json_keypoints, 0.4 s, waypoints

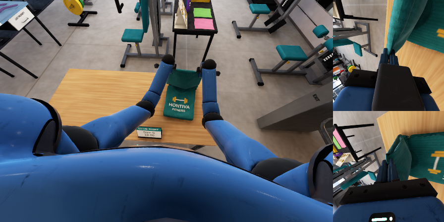R 755 -156 306, 58 -1 -81, -81 1 -58, 7. L 760 78 307, 58 -1 -81, -81 1 -58, 7. Base. Camera 92 9 945, 43 6 -90, 15 -99 0
{"right": {"points": [684.8, -154.8, 403.5, 765.5, -156.2, 313.7, 743.9, -155.9, 298.2]}, "left": {"points": [689.8, 78.6, 404.3, 748.5, 77.9, 298.8, 770.6, 77.5, 314.6]}, "base": [0.0, 0.0, 0.000]}

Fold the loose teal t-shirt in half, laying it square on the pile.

{"right": {"points": [648.6, -155.0, 374.5, 731.1, -155.8, 286.4, 709.9, -155.4, 270.4]}, "left": {"points": [653.4, 79.3, 375.3, 714.8, 78.7, 271.4, 735.7, 78.1, 287.0]}, "base": [-0.1, -0.1, 0.000]}
